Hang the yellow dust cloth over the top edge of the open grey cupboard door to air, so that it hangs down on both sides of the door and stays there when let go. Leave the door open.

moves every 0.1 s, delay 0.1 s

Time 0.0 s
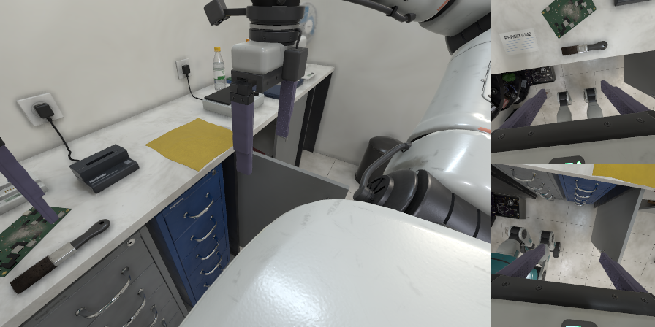C538 R512555328500600500555500584128e585507330 L426560280500600500555500584128e411511209

hold
R499501503500502500500
R497503507500504500492
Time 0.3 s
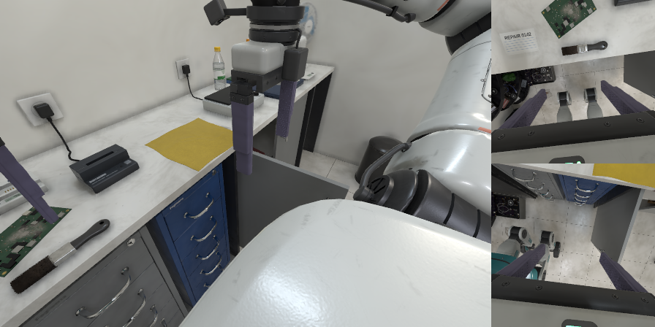C538 R512555329500600500556500583128e585507330 L426560280500600500555500584128e411511209

R494506513500508500500
R491509519500512500494
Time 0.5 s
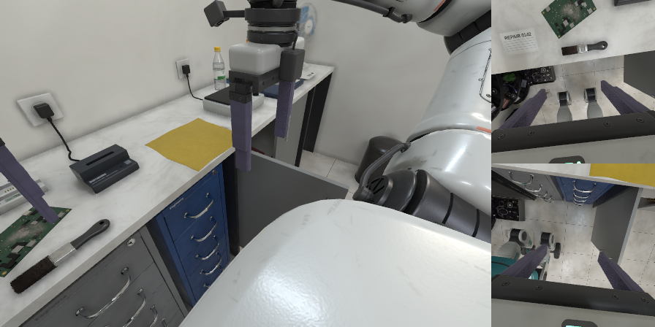C538 R511556331500600500559500581120e584506330 L426560280500600500555500584128e411511209

R488512524500515500500
R486513527500517500493
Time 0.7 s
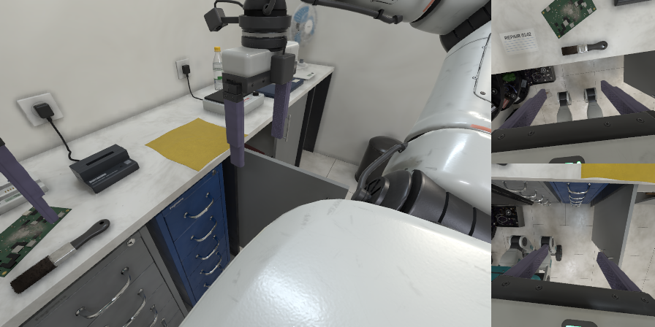C538 R509558335500600500567500574114e583506330 L426560280500600500555500584128e411511209

R486514529501518500500
R486514529501518500493
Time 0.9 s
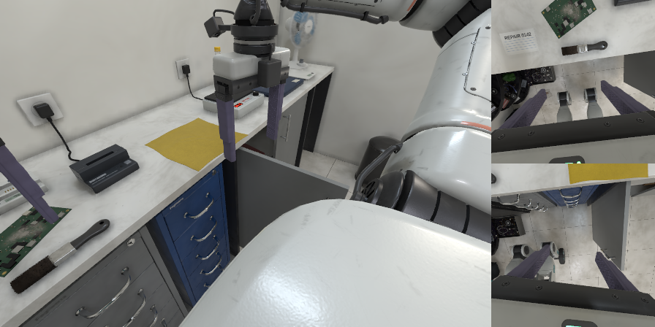C538 R506561341501600499576500565107e580504331 L426560280500600500555500584128e411511209

R486513529500518501500
R486513530501518501493
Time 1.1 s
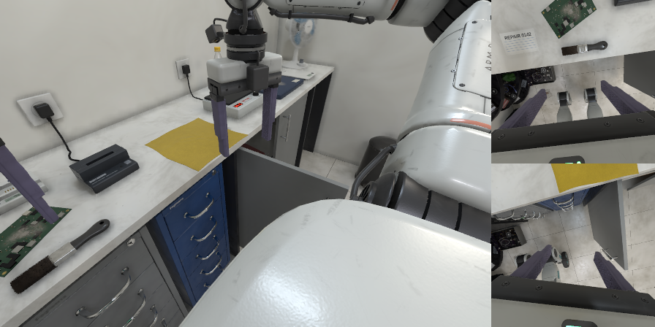C538 R503564348501600499585500553100e577502332 L426560280500600500555500584128e411511209

R486514529501518500500
R486513528501518500494
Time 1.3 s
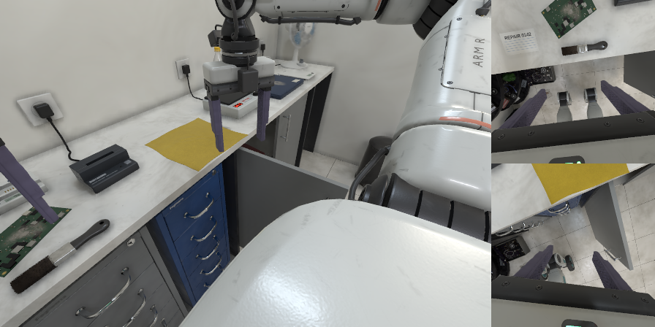C538 R500567355501600500591500541093e573500334 L426560280500600500555500584128e411511209

R486513529501518501500
R486514529500518501493
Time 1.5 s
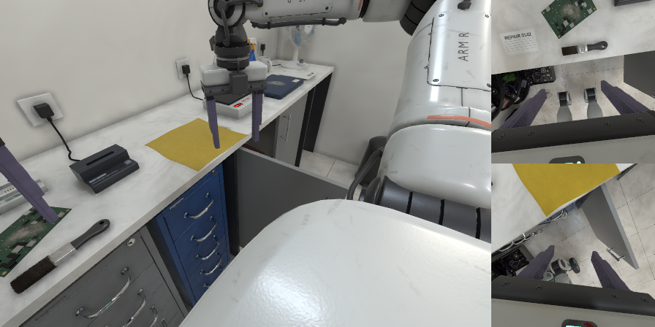C538 R497570361501600500596499528087e568499335 L426560280500600500555500584128e411511209

R486514529500518501500
R486513529501517501493
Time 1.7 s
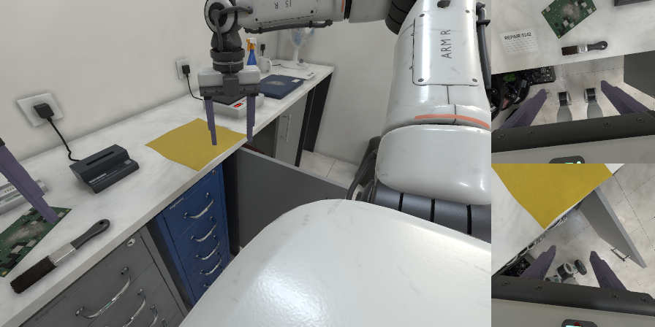C538 R494574367500600499599500514080e563498337 L426560280500600500555500584128e411511209

R486513529501517500500
R486514529501518500493
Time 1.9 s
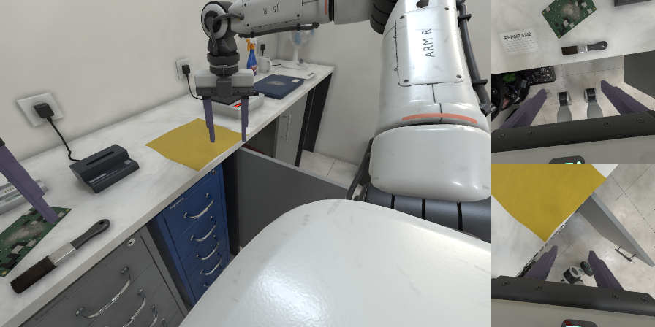C538 R490577375500600499600500497073e554498339 L426560280500600500555500584128e411511209

R485514529501518500500
R486513529501518501494
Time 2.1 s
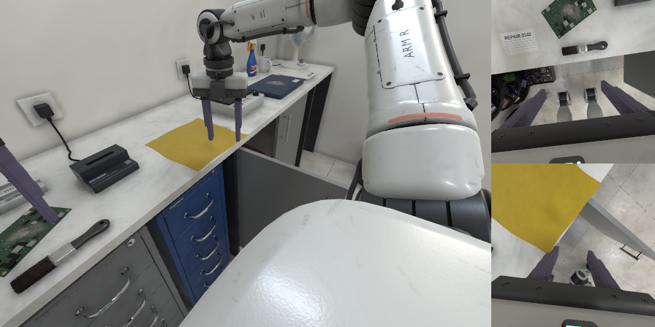C538 R488580380501600499599499487066e551498340 L426560280500600500555500584128e411511209

R486513529501518501500
R486514529500518501494
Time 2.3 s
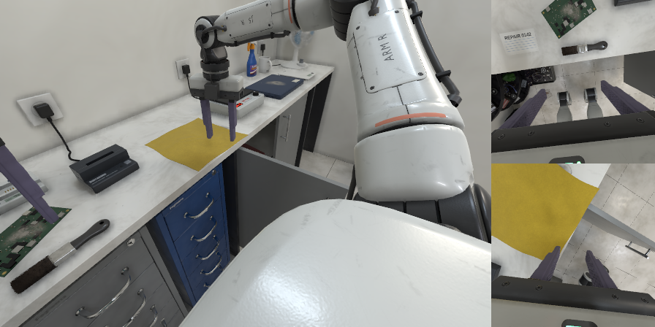C538 R484583387500600500596500473060e544500342 L426560280500600500555500584128e411511209

R487513528500517500500
R488512526501516500500
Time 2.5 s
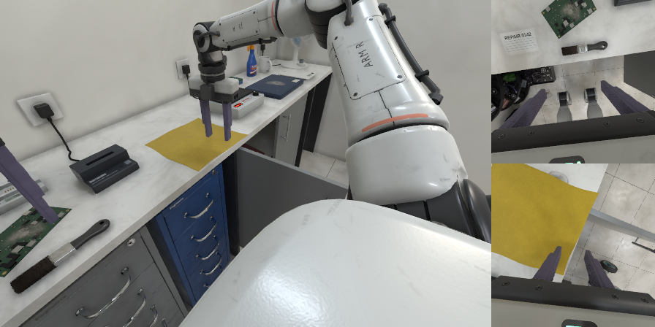C538 R481586393500600499592499460054e537503344 L426560280500600500555500584128e411511209

R490509520501512501500
R493506514501508501500
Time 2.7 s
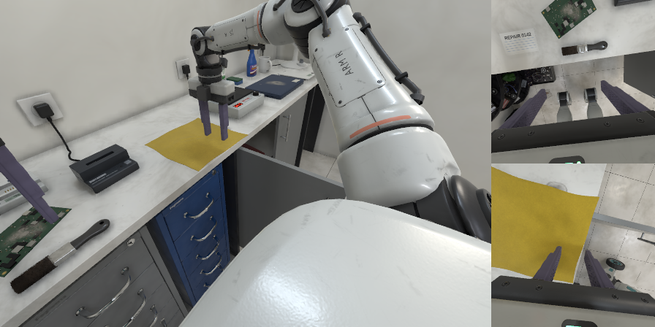C538 R479588398500600499586499450054e531506345 L426560280500600500555500584128e411511209

R497504508501505500500
R498501503501502500497
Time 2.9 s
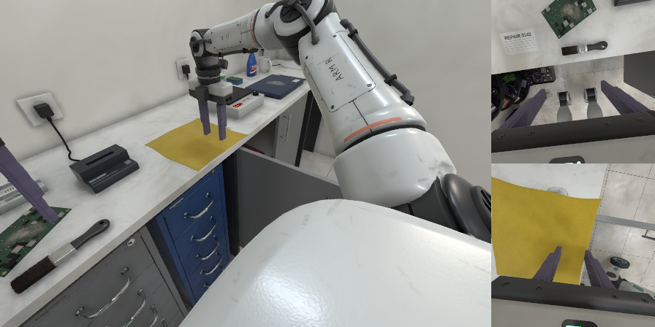C538 R478589401500600500584500445054e527509345 L426560280500600500555500584128e411511209

R499500500500500500497
R500500500500500500497
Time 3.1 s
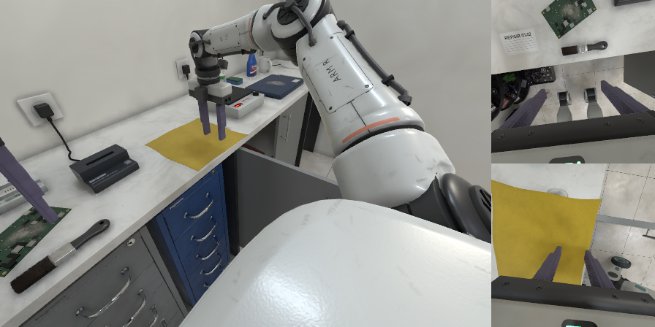C538 R477590401500600500583500444054e526510346 L426560280500600500555500584128e411511209

hold
hold
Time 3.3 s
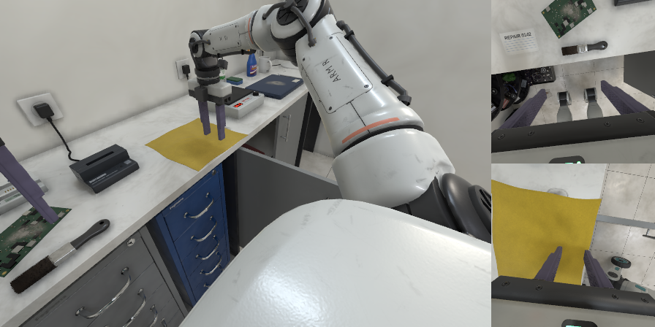C538 R477590401500600500583500444051e526510346 L426560280500600500555500584128e411511209

hold
R500504499
R500509499
